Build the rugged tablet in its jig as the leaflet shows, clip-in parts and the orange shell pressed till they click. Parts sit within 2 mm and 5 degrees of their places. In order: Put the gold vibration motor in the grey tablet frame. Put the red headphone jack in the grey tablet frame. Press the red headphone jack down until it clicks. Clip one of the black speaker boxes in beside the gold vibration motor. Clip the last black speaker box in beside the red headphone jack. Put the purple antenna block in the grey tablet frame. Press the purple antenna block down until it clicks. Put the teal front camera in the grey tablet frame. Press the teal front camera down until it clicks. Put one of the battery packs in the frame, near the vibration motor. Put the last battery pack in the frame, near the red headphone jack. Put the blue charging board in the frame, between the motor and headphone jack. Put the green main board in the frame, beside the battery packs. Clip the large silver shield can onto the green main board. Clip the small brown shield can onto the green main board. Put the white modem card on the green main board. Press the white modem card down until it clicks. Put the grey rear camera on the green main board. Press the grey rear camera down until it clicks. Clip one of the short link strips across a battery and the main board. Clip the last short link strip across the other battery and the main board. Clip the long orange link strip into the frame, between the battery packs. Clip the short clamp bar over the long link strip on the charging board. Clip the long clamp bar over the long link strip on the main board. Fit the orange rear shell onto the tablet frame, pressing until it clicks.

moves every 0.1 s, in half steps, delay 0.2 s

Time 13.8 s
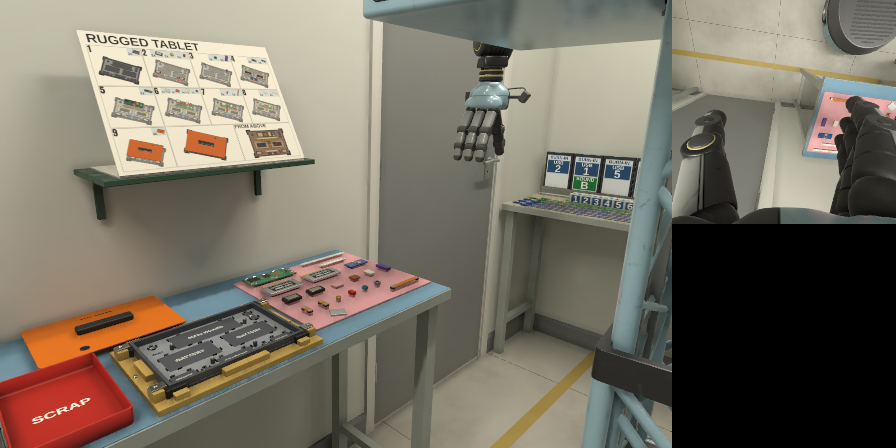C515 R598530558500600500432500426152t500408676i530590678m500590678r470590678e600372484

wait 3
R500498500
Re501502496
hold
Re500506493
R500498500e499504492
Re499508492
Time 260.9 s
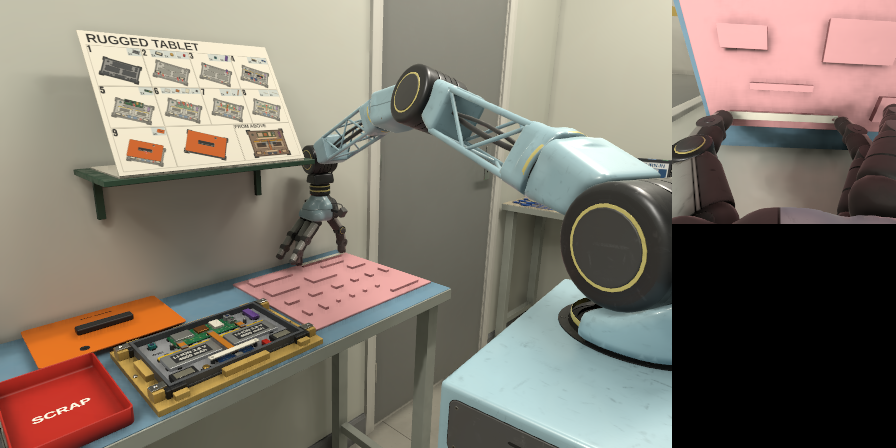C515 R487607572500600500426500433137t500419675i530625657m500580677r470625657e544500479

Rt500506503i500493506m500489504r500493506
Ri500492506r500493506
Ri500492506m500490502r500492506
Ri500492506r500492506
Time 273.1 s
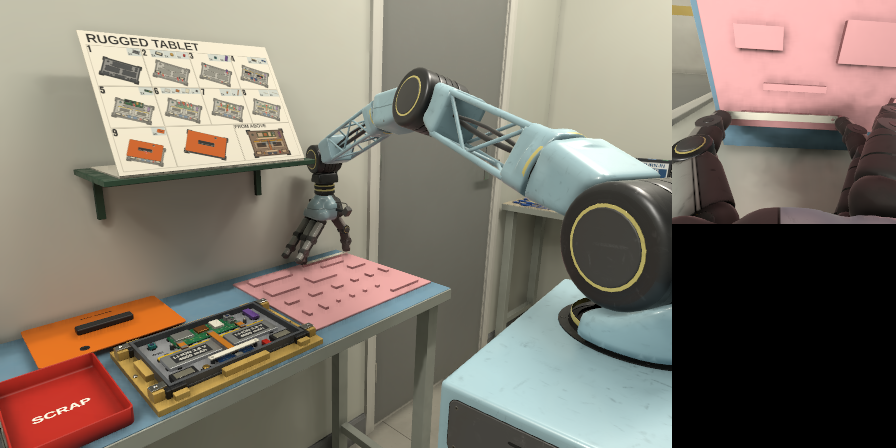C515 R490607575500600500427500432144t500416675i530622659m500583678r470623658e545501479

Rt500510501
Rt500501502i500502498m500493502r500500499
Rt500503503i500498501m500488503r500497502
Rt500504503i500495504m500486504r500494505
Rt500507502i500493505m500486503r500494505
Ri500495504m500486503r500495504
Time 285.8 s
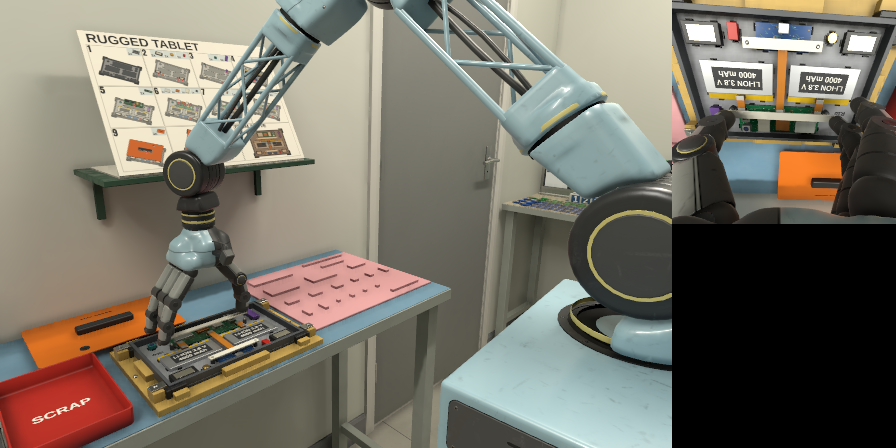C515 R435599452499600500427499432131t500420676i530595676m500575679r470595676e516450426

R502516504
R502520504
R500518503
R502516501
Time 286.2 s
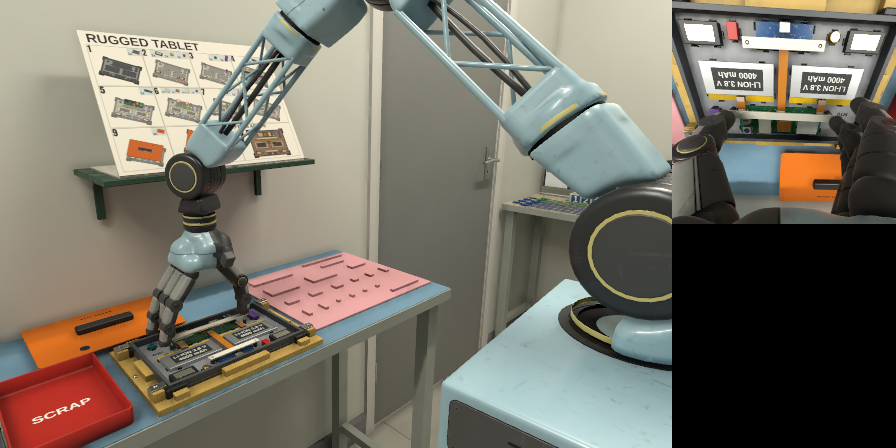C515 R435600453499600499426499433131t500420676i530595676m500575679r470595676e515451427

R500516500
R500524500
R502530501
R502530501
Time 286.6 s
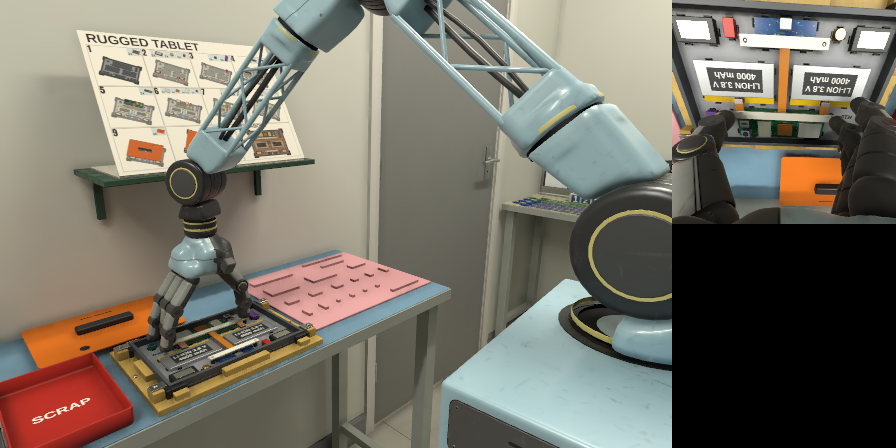C515 R435603453499600500426499433131t500420676i530595676m500574679r470595676e514453427

R502528501
R502518501
R502508501
R502500501
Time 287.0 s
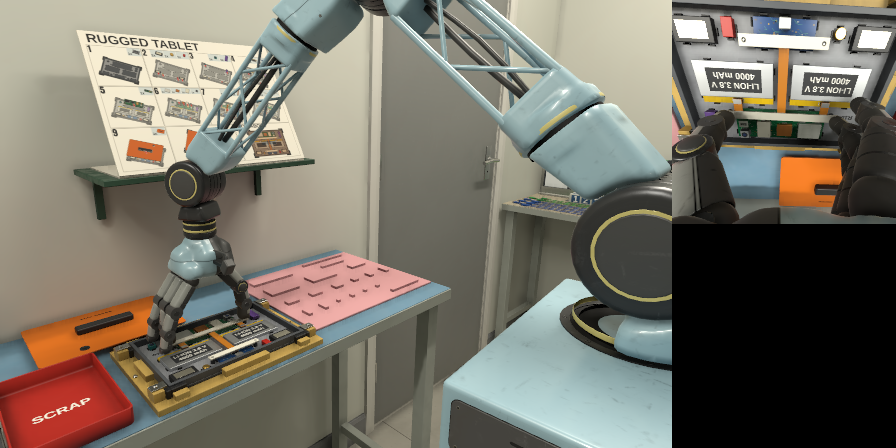C515 R435603453499600500426500433131t500420676i530595676m500574678r470595676e513453427

R502492501
R502482501
R502474501
R500480500t500505501
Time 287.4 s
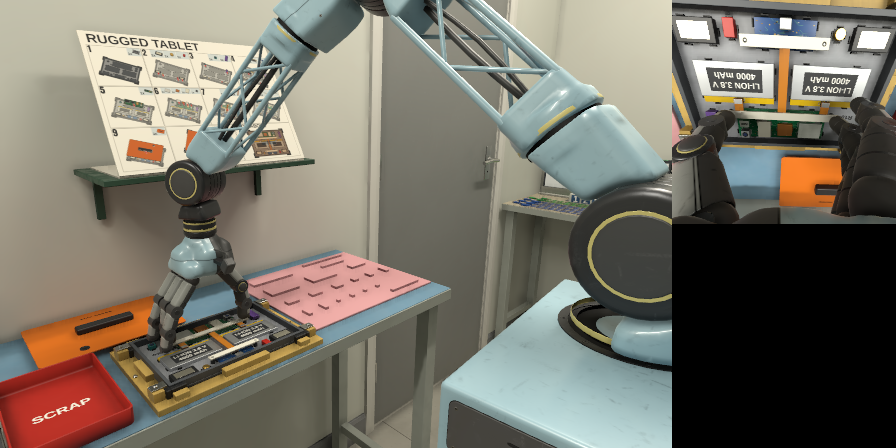C515 R435603453500600500426499433131t500420676i530595676m500575679r470595676e514453427

Rt500503500m500497500
Rt500492498i500530481m500506498r500530481
Rt500495498
hold
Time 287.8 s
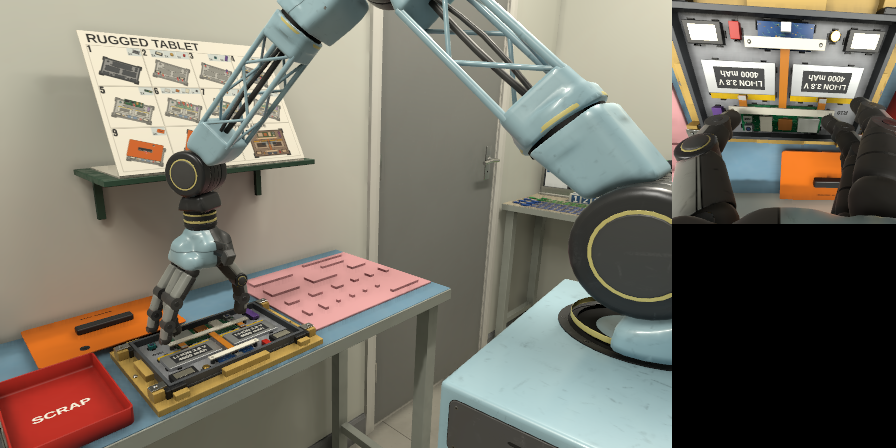C515 R435599453499600500426499433112t500428678i530595676m500563681r470595676e516451427

Rm500503499
hold
hold
Rt500504500
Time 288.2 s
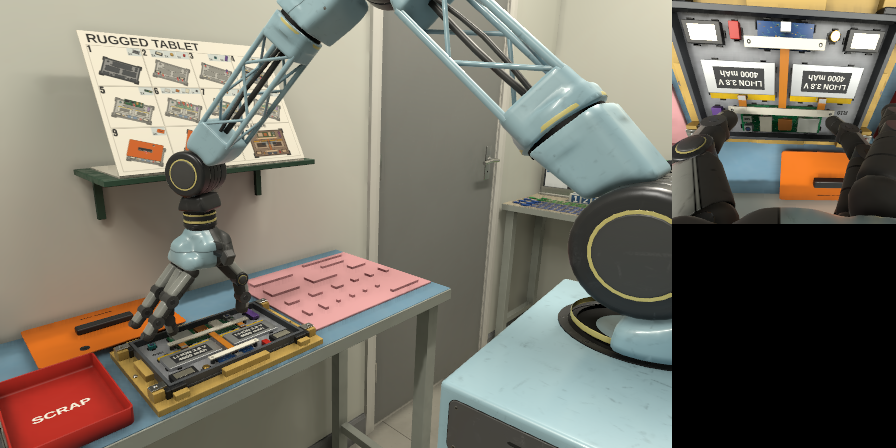C515 R435599453499600499426499433123t500423676i530624657m500570679r470623658e516451427

R497498500t500502500m500502500
R489490502502500501500
R476480503505500503500
R457480506509500509500
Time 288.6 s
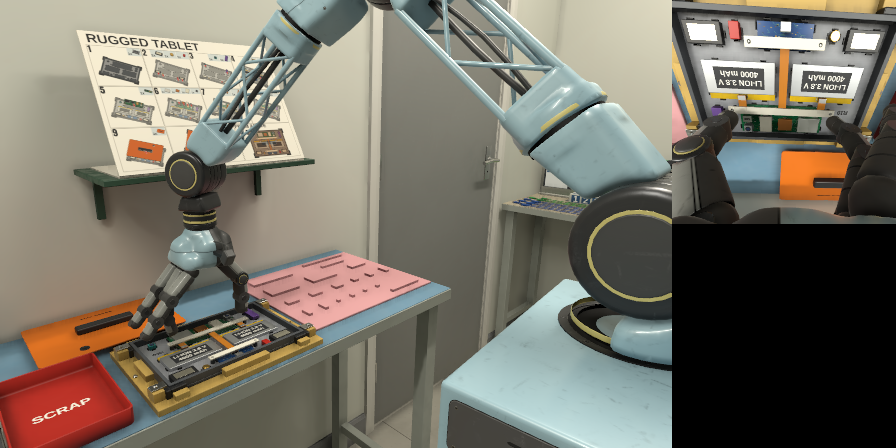C515 R435599453499600500426499433123t500425676i530624657m500571679r470624658e516451426

R435484508514500512500
R417490510518500516500
R403494509523500519500
R397498510527500524500
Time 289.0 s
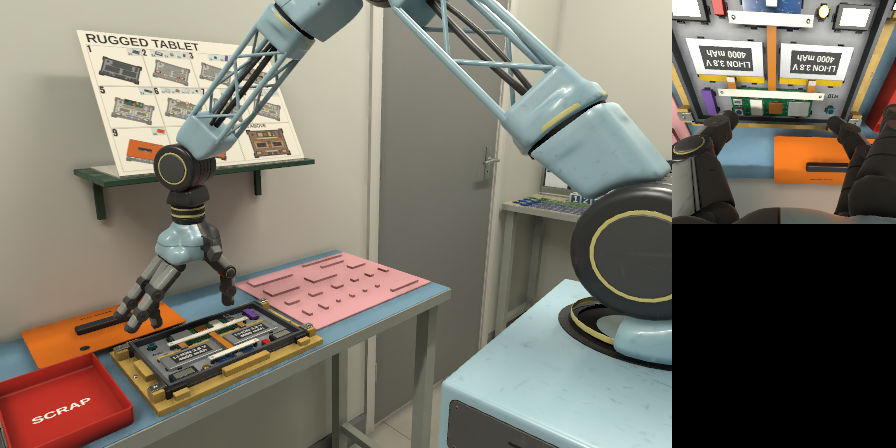C515 R426595455494600505426499433123t500425676i530624657m500572679r470624658e513450423

R396502512529500525500
R397504510529498525500
R399506511527498524500
R410510510522500521500
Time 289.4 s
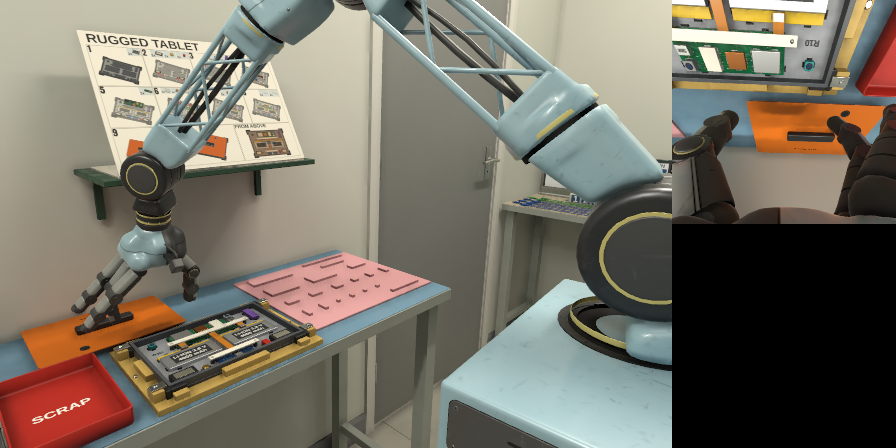C515 R405595457480595522426500433123t500425676i530624657m500572679r470624658e503454414

R423512509518500516500
R444516507514500512500
R463520503510498507500
R483512503507498505500
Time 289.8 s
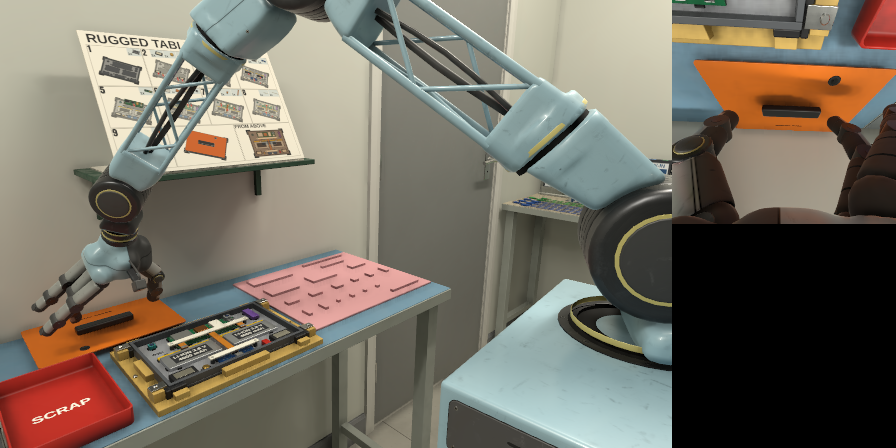C515 R386596460468588535426500433124t500425676i530624657m500572679r470624658e490461402

R496506502
hold
hold
R498510506
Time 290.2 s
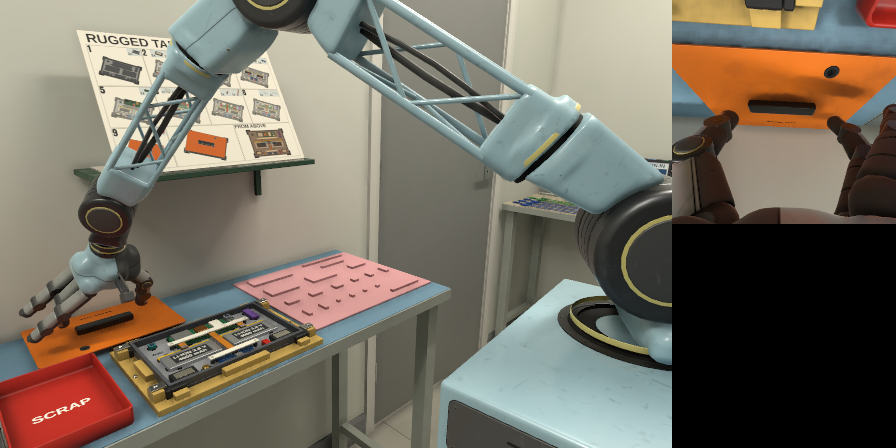C515 R381599460464585539426500432124t500425676i530624657m500572679r470624658e486465398

R494518513
R493526517500502500500
R491528516
R492524511
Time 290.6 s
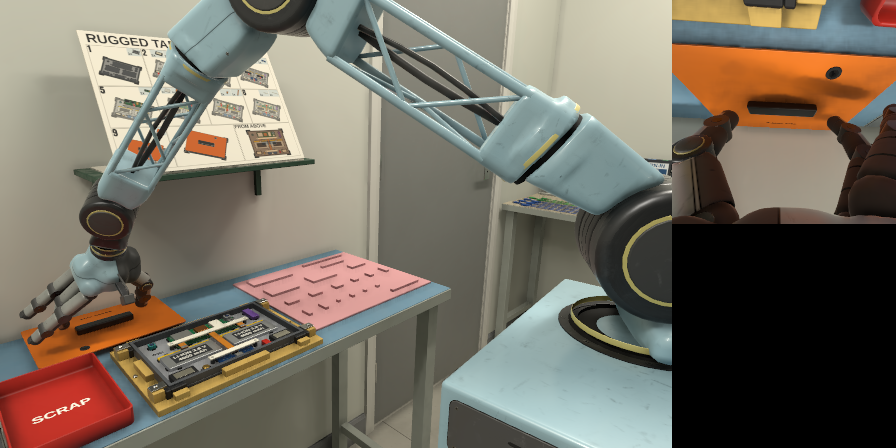C515 R380601461464585539427500432124t500425676i530624657m500572679r470624658e485467398

R493518510
R497510505
hold
hold
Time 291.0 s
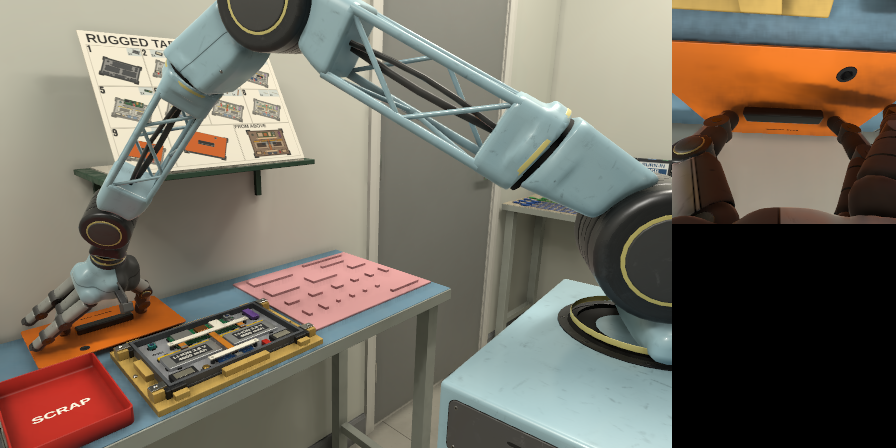C515 R379606464465585539426500433124t500425676i530624657m500572679r470624658e482471400

Rt500503500m500497500
Rt500507500m500494500
Rt500510500m500491500
Rt500511500m500488500
Rt500509500m500488500
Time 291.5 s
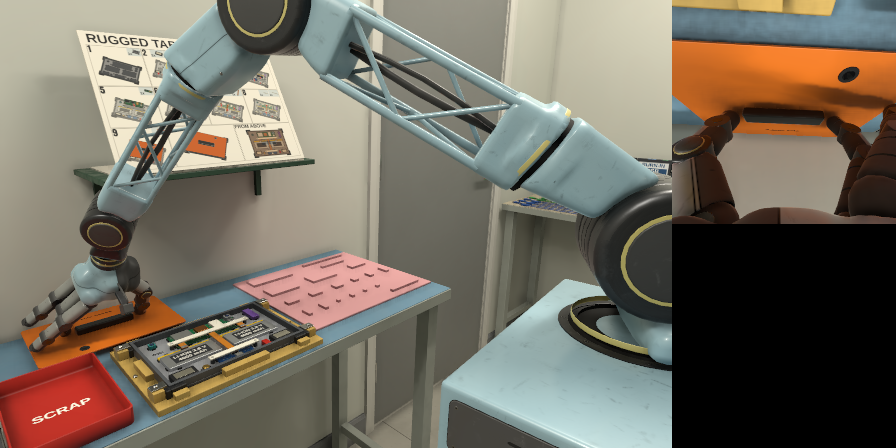C515 R378606464464585539426500433116t500429676i530624657m500569678r470624658e482472400

Rt500507500m500489500
Rt500499501i500499501m500493501r500501499
Rt500509501i500494505m500478500r500498502
Rt500520501i500493506m500464497r500494505
Rt500525500i500492506m500461495r500491507
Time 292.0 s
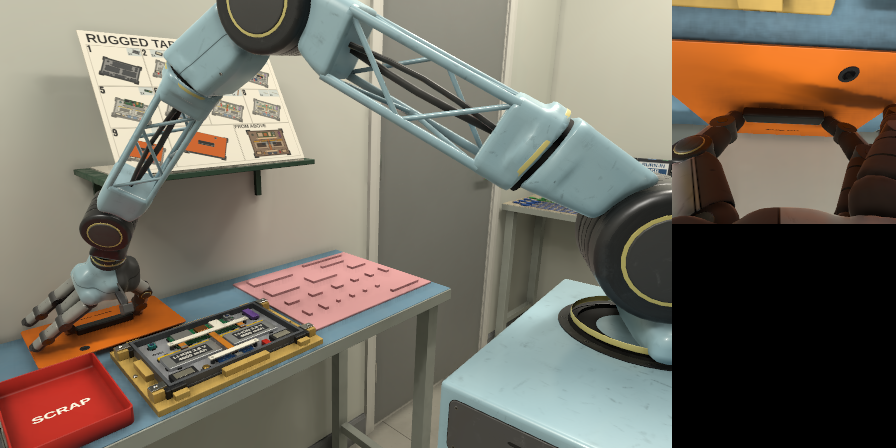C515 R378606464464585539426500433106t500433676i530624657m500563678r470624658e482472400

Rt500529499i500492506m500458494r500490507
Ri500492506r500493505
Ri500492505
Ri500492505r500501499
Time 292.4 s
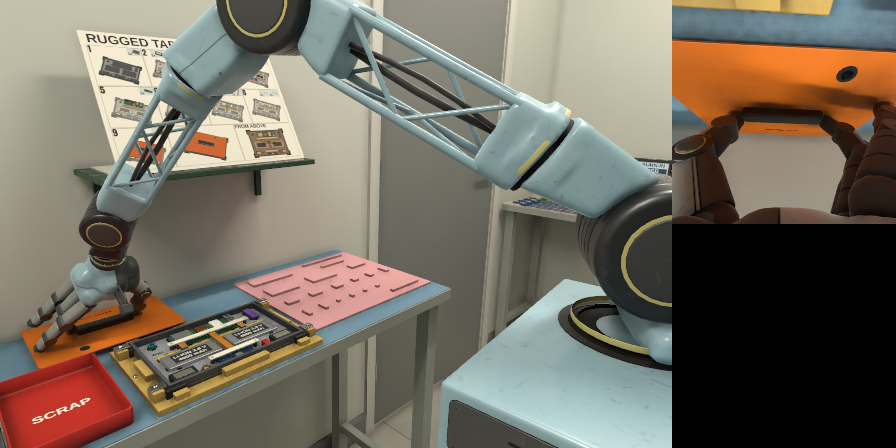C515 R378606464464585539426500433103t500433676i530616664m500560678r470611668e482472400

hold
Ri500511492r500506496
Ri500512490r500506496
Ri500512490
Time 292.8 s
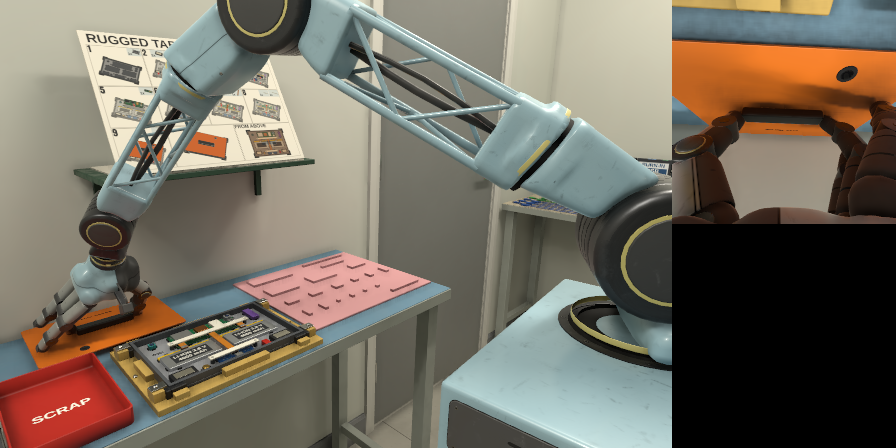C515 R378606464464585539426500433103t500434676i530614665m500560678r470604673e482472400

Ri500509492r500505496
Ri500503497r500505496
Ri500499501
hold
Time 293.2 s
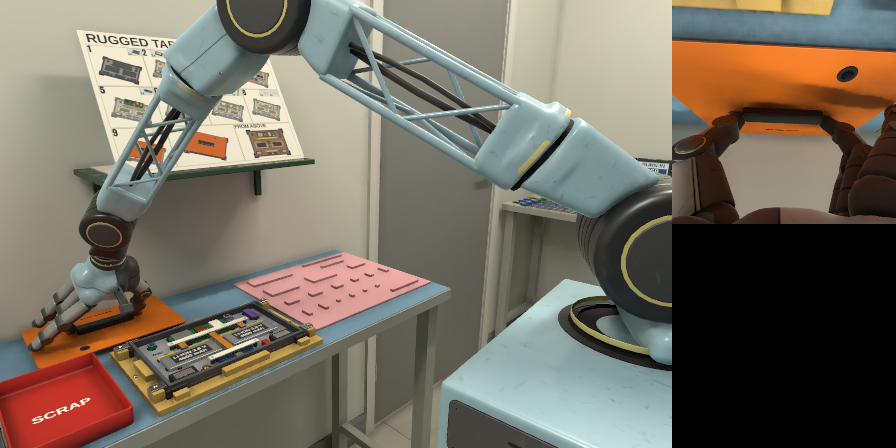C515 R378606464464585539426500433103t500434676i530628654m500560678r470607671e482472400

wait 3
R503490500
R507474497
R520458492
R539452486
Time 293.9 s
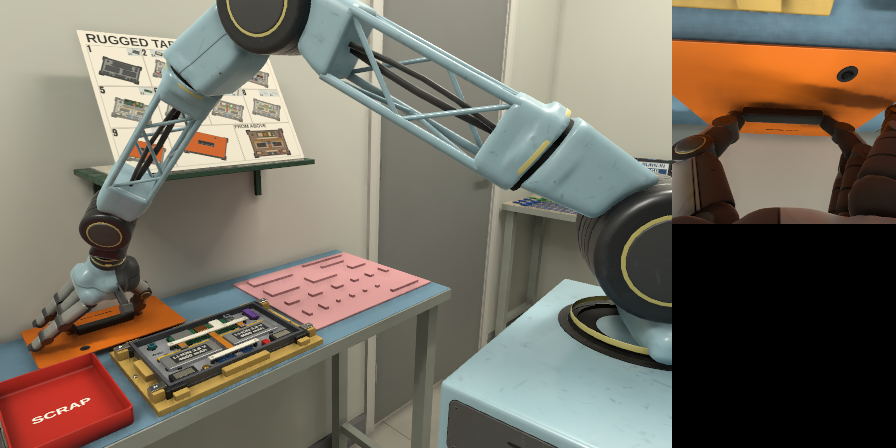C515 R378606464465585539426500433103t500434676i530626656m500560678r470606671e482471400

R563460481
R582474477
R593488476
R596494475
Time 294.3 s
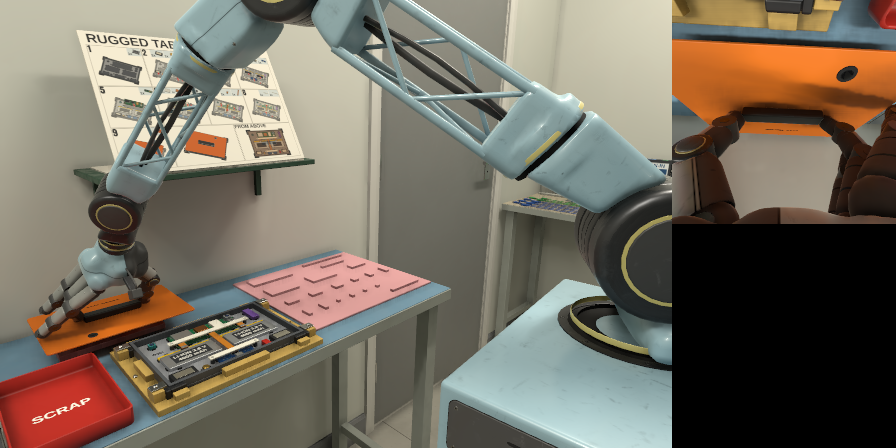C515 R386597462464585539426500433103t500434676i530626656m500560678r470606671e488461397

R597498473498500499500
R599498472
R600500473
R599500472
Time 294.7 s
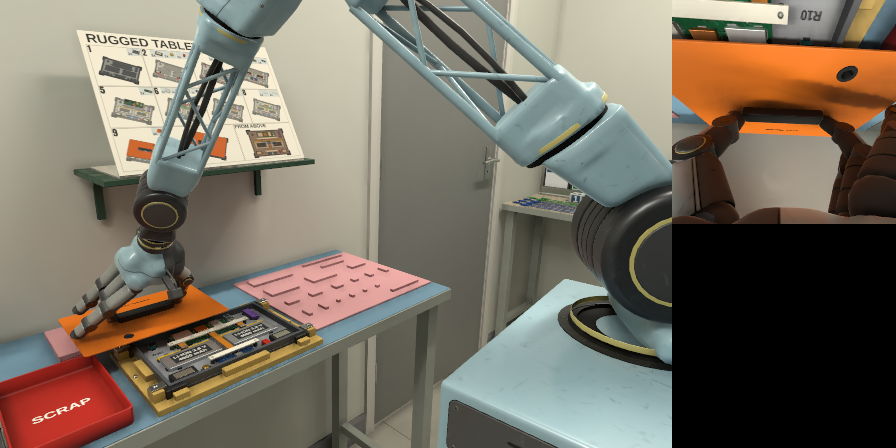C515 R406596456463585539426499432103t500434676i530626656m500560678r470606671e495450387

R596502472500500500500
R592506474
R581510476
R567512481
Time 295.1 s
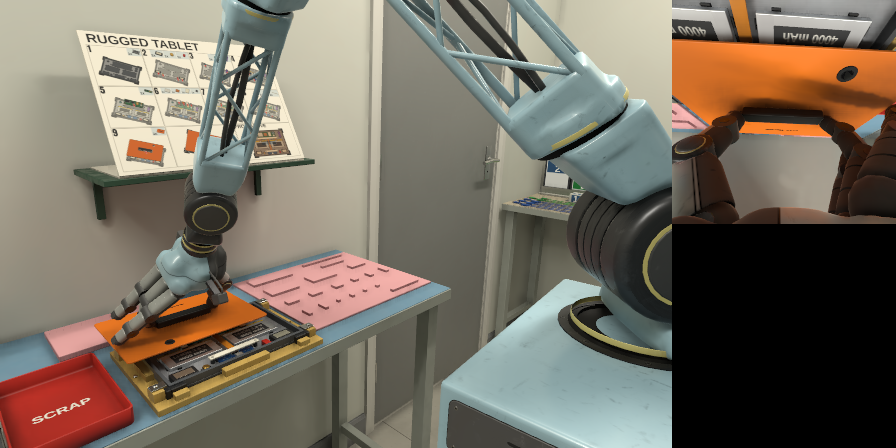C515 R429596450463584538427498432103t500434676i530626656m500560678r470606671e500443373

R549516486
R531520490
R515516496496500495500
R506506499493500493500
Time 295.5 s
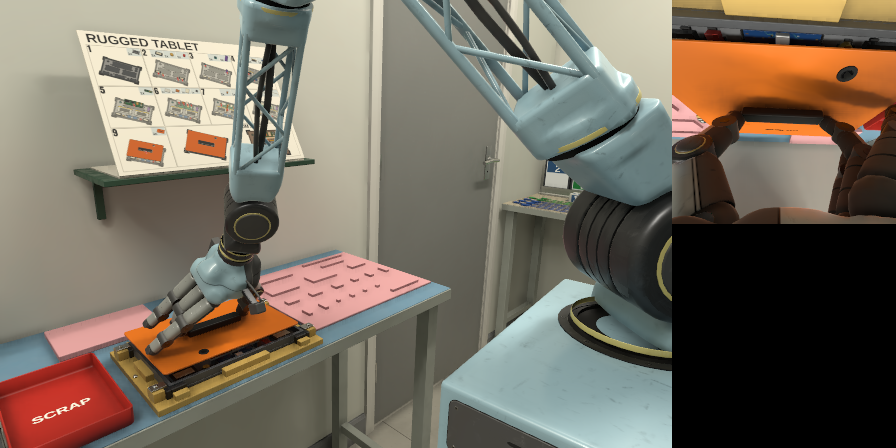C515 R442599446463584538427499432103t500434676i530626656m500560678r470606671e499444366

R500498503491500491500
R499498502490500490500
R496496502490500490500
R499496504490500493500
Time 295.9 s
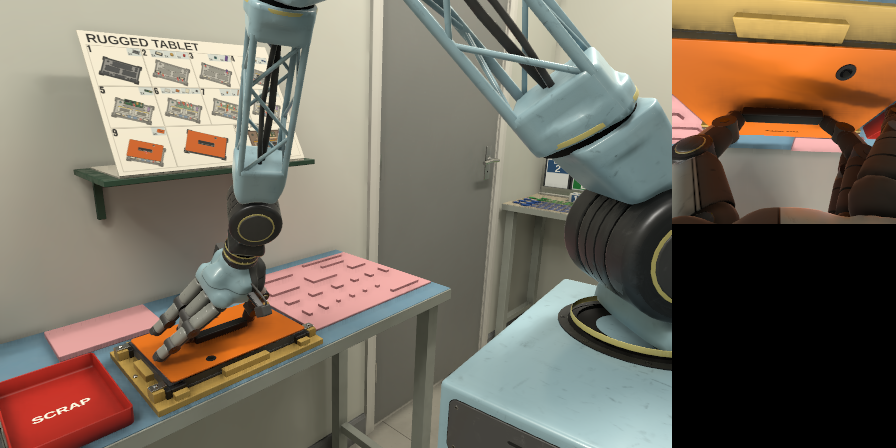C515 R443601446466587535427499432103t500434676i530626656m500560678r470606671e502441373

R499498502490500493500
R499498502490500493500
R500498503490500493500
R499498502490500493500
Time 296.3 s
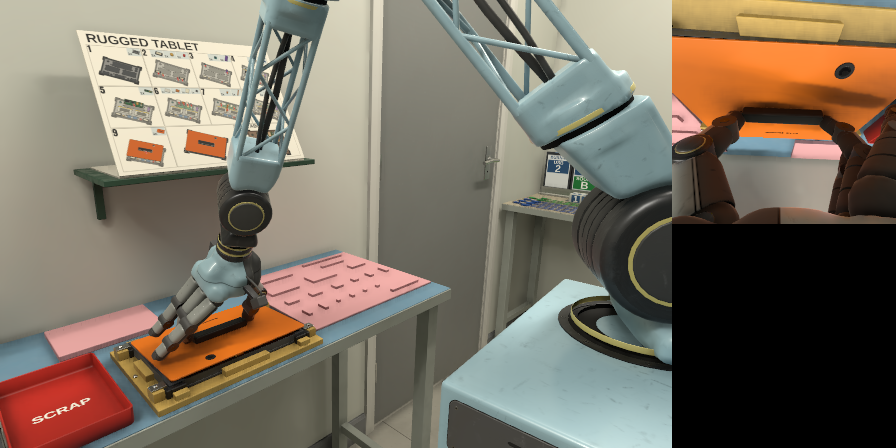C515 R443600446472591530427500432103t500434676i530626656m500560678r470606671e509438389

R499500502489500492500
R498498503485500490500
R498498503483500486500e529514580
R498500503480500483500
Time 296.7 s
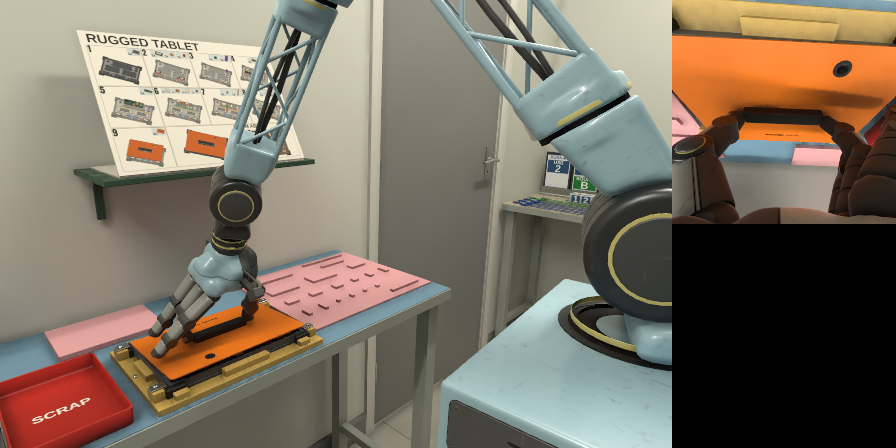C515 R442600446478595524427500432103t500434676i530626656m500560678r470606671e517438406

R498502503477500481500
R497502505475500480500
R497500505475500480500
R496494502480502483500
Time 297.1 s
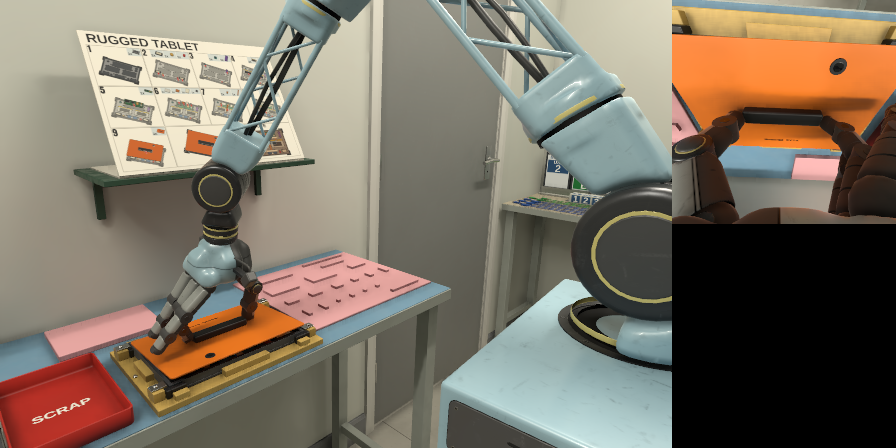C515 R442600447488598513427500432103t500434676i530626656m500560678r470606671e520442418

R499482502
R500474500494514498500
R501472498497536500500
R500480500498556499500
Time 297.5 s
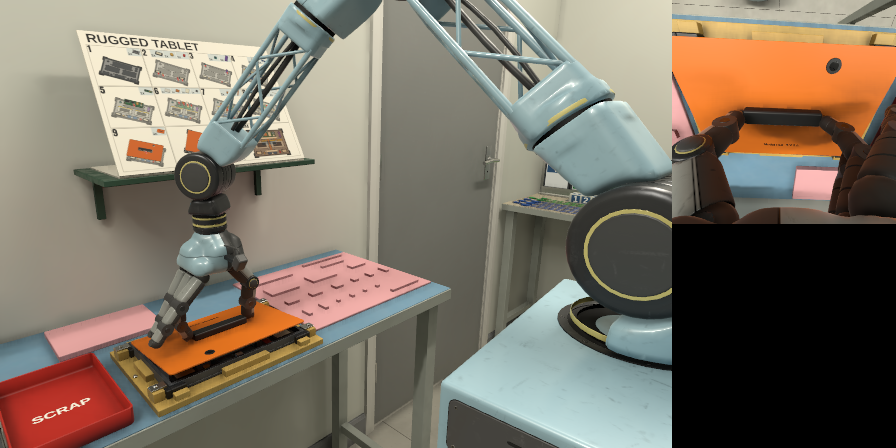C515 R442598447500600501426500432103t500434676i530626656m500560678r470606671e521447427

R500486500498570499500
R500490500500580500500
R500494500500586500500
R500498500500590500500
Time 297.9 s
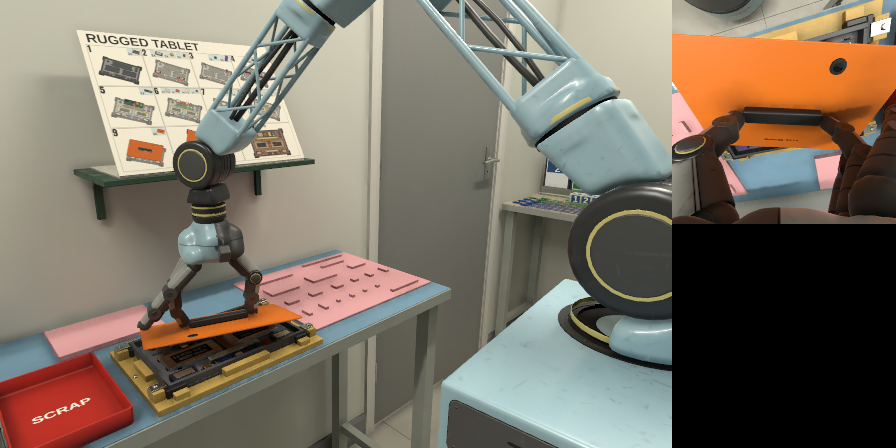C515 R442594447500600500407500463103t500434676i530626656m500560678r470606671e521444422

R500500500500590500500
R502498501500590500500
R501498498501590498500
R500498500501590498500
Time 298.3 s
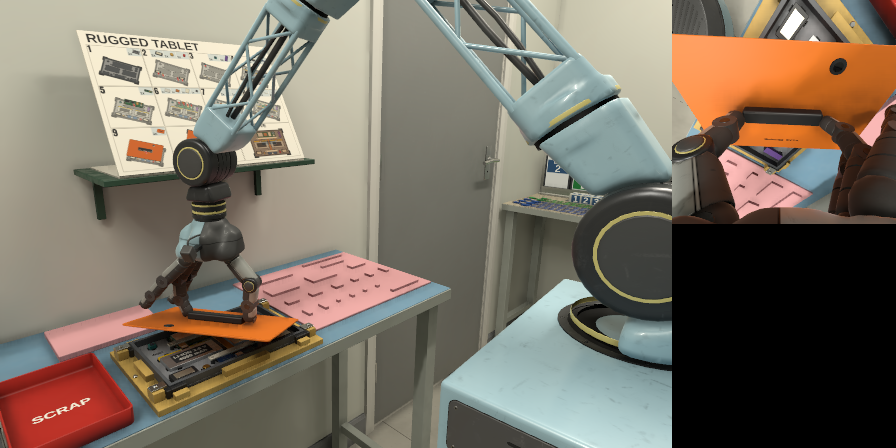C515 R442593447499600500404500528103t500434676i530626656m500560678r470606671e517442414

R500498500500590500500
R500498500500590500500
R501498498500590500500
R500500500501590498500
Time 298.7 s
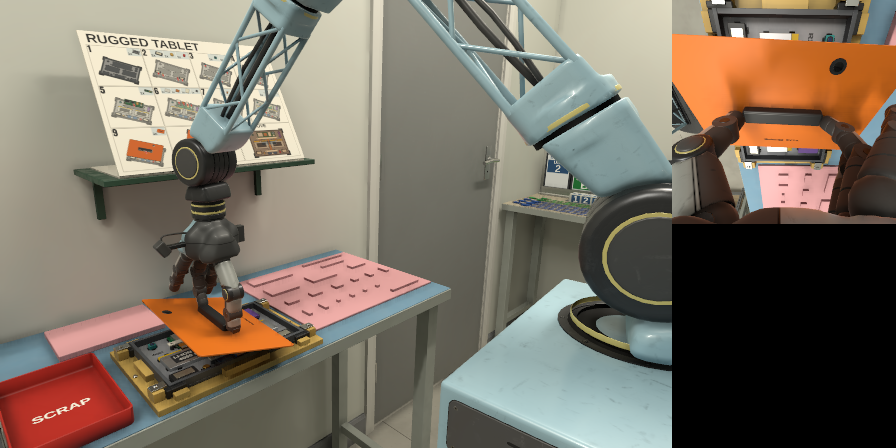C515 R442593447500600499449500586103t500434676i530626656m500560678r470606671e511442405

R502498501503590500500
R500498500503588500500
R501498498500582500500
R500500500500574500500
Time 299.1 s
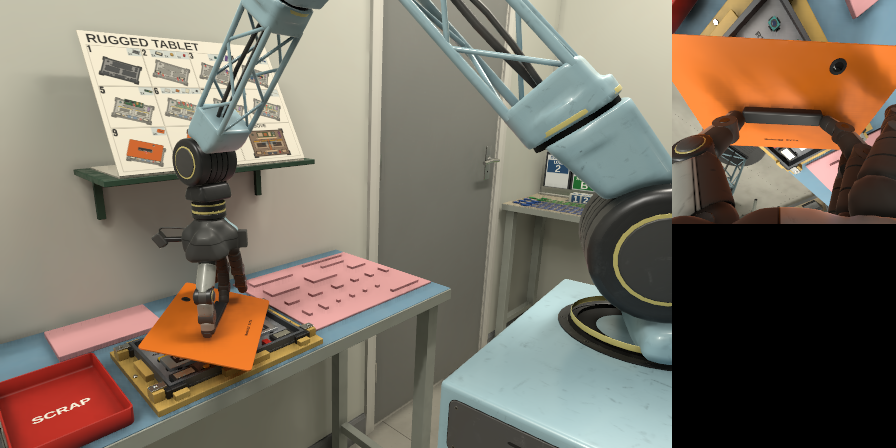C515 R442593447500600500505500600103t500434676i530626656m500560678r470606671e508442399

R500500500500564500500
R498500499503550500500
R500498500503538500500
R500498500500526500500
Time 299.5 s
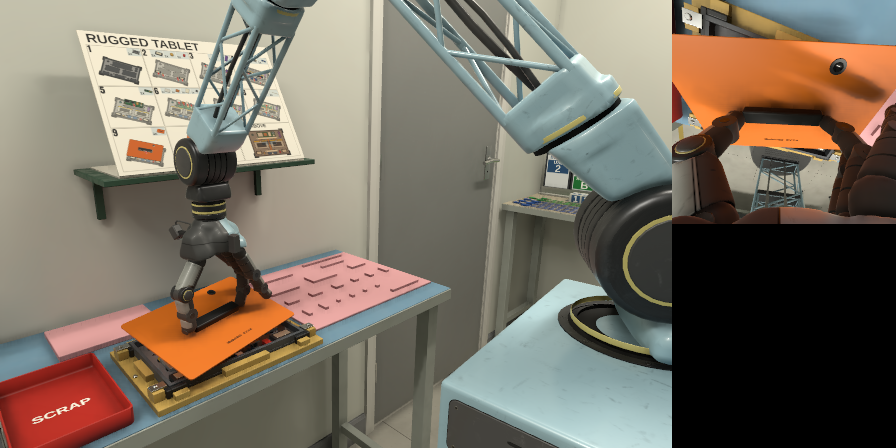C515 R442593447500600500562500579103t500434676i530626656m500560678r470606671e503444391

R502498501
hold
hold
R500498500500500500500
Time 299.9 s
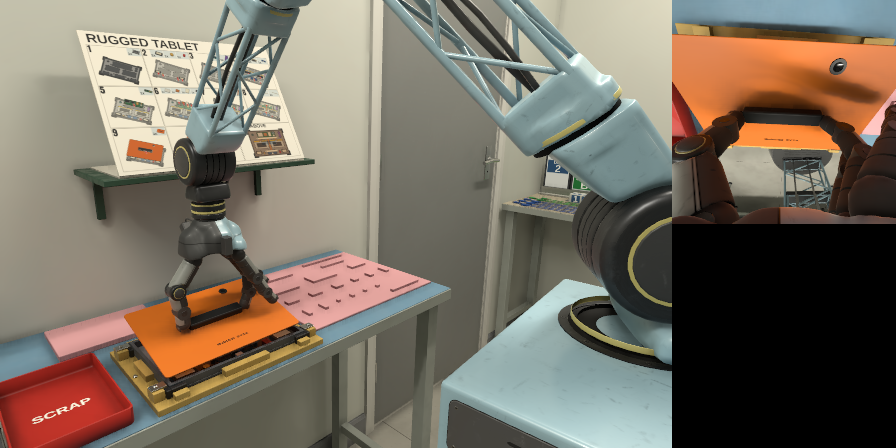C515 R442593447500600500573500568103t500434676i530626656m500560678r470606671e502444390

R500502500
R503508500500502500500
R506514499
R504518501500502500500
R502522501
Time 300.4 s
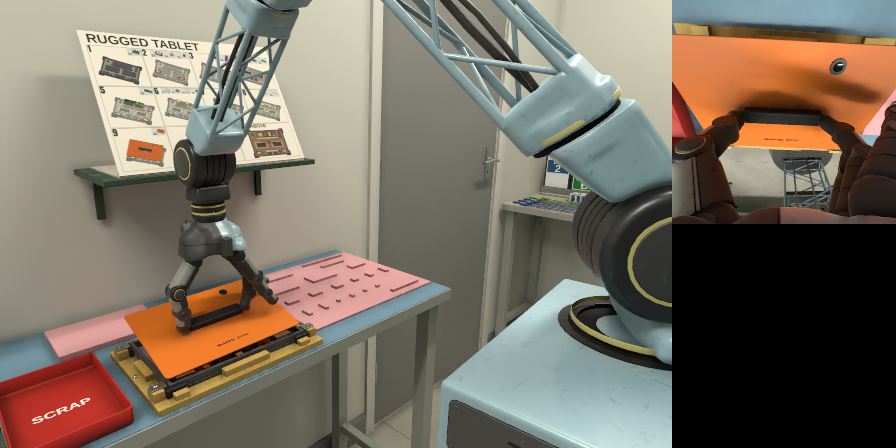C515 R442594447500600500573500568103t500434676i530626656m500560678r470606671e502444390

R500522500
R501518498
R501514498
R500514500
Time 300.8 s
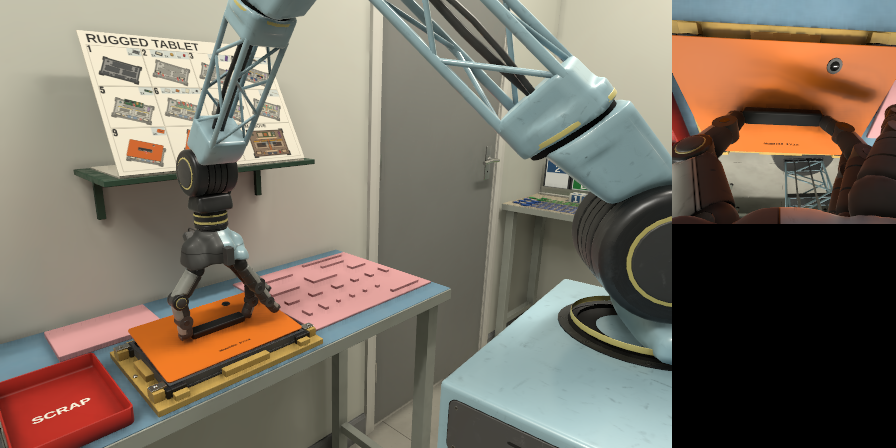C515 R442598447500600500574500567103t500434676i530626656m500560678r470606671e500446391

R500514500
R500518500
R500530500
R500534500
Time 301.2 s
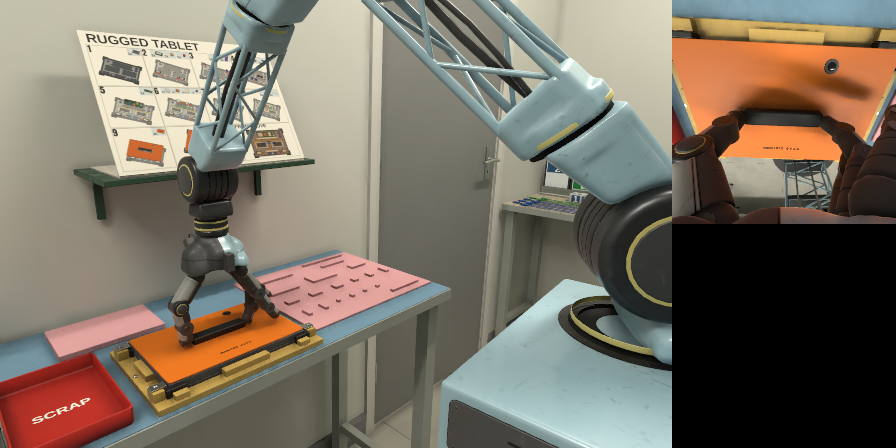C515 R442601447500600499574501567103t500434676i530626656m500560678r470606671e499448392

hold
R500522500
R502508501
R502500501
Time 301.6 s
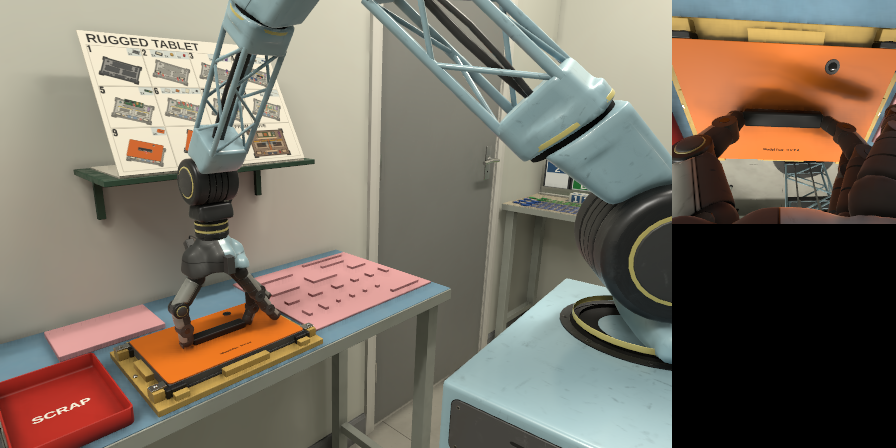C515 R442602447500600500574500567103t500435676i530626656m500561677r470606671e498448392

R500496500
R500492500
R500490500
R500490500
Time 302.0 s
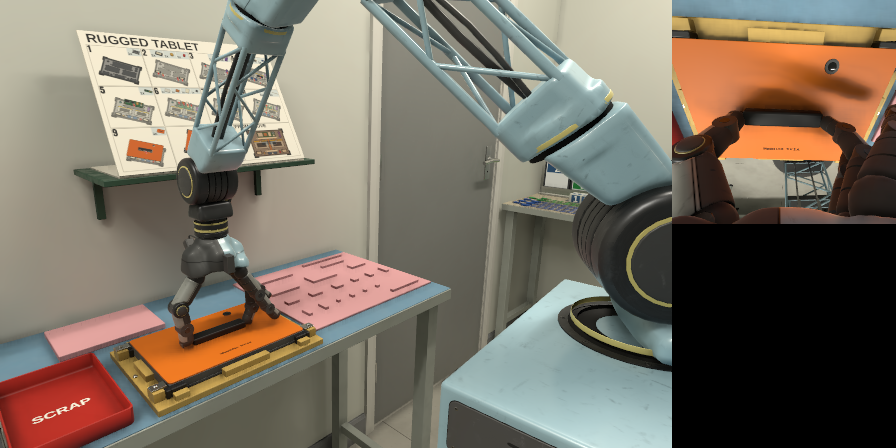C515 R442601447500600500574500567103t500434676i530626656m500561677r470606671e499448391

R499490502
hold
hold
hold
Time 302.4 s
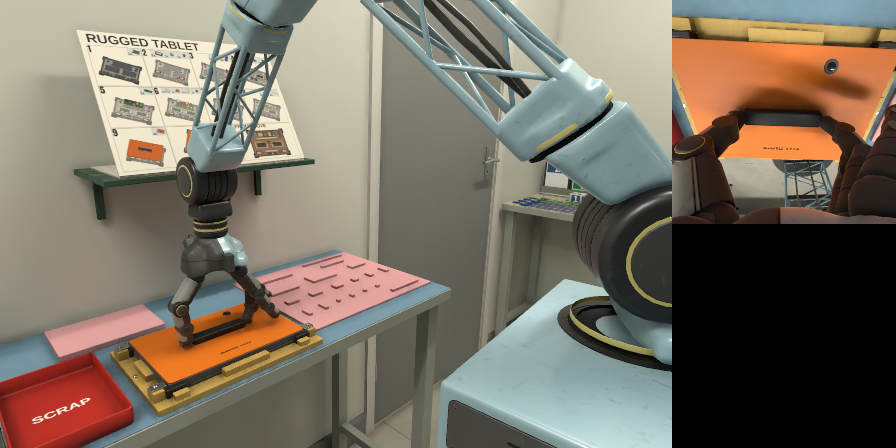C515 R442601447501600500574500567103t500434676i530626656m500560678r470606671e499448391

R502494501t500514500m500478499r500503498
R502496501t500501500m500500501r500501500
Rt500499500m500501500
hold
R501496498t500499500m500500499r500499500
R501496498t500499500m500501500r500501499
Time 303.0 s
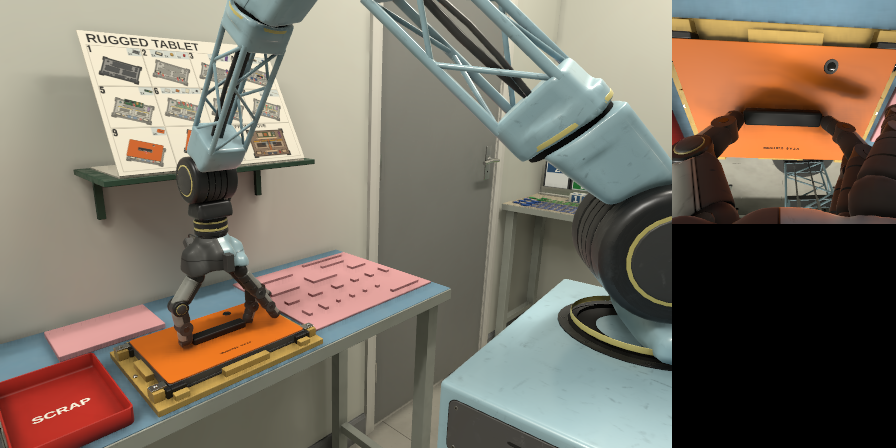C515 R442600447500600500574500567107t500432676i530626656m500563678r470606671e499447391

R501484498t500495500m500505500r500503498
R500472500t500493500m500508500r500511493
R500458500t500492500i500499501m500510500r500514490
R500446500t500495500m500507500r500512491
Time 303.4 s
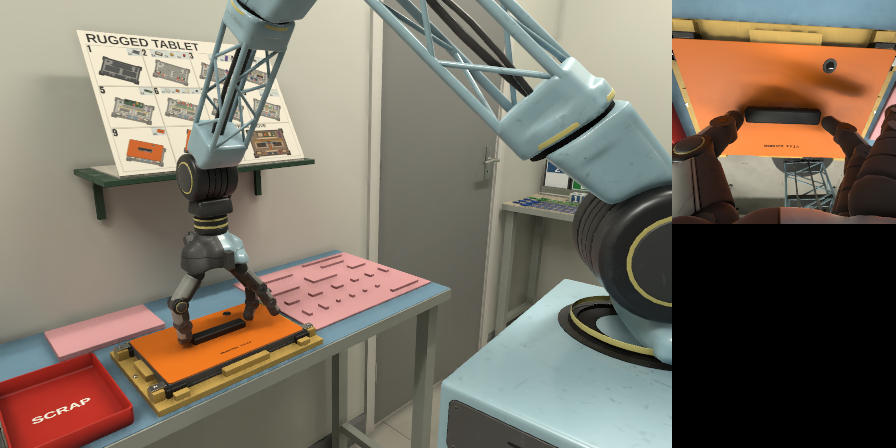C515 R442598447500600500574500567112t500430676i530626656m500565678r470608670e501446390

R501434498r500508493
R501426498r500505495
R504430498r500504496
R506442495r500503497
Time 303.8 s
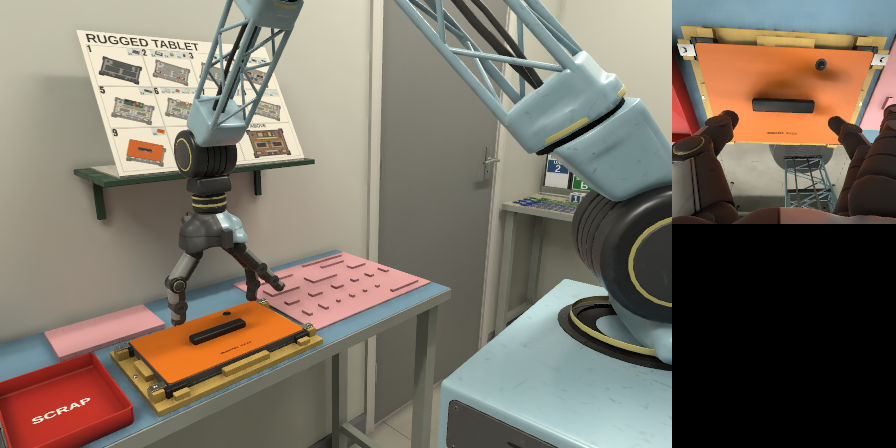C515 R442588447500600500574500567125t500425676i530625657m500573678r470621661e505441388

R511466488r500503497
R515486486
R510498490r500506495
Rr500507494
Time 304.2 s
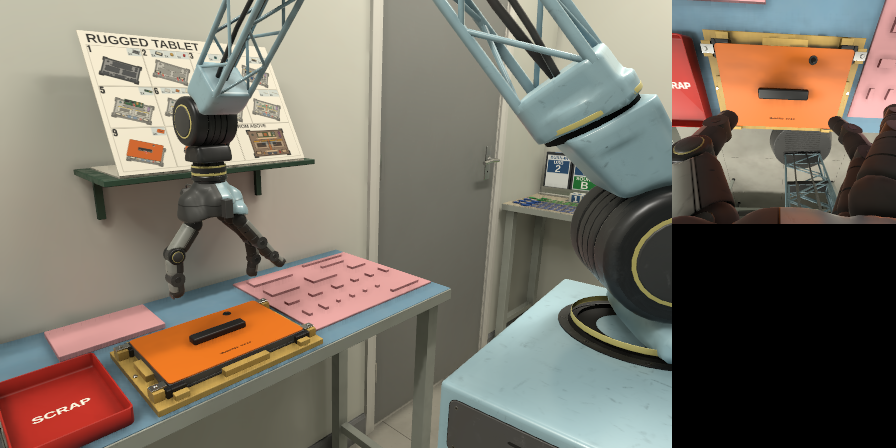C515 R444576445500600500574500567126t500424676i530625657m500573678r470619662e512436385

R500500500r500508493
Rr500503497
hold
hold
